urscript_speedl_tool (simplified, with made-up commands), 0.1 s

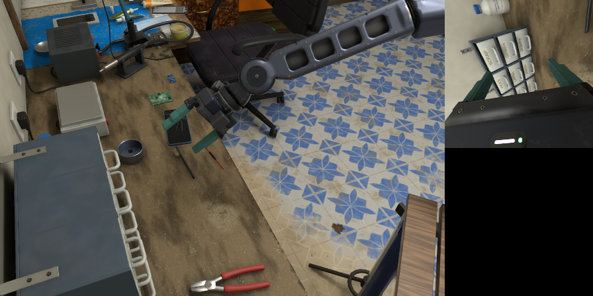R -87 636 669, -77 56 -30, 52 83 20, 110. Camera 826, 1 71 70, 100 -1 0

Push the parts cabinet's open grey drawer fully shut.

halt
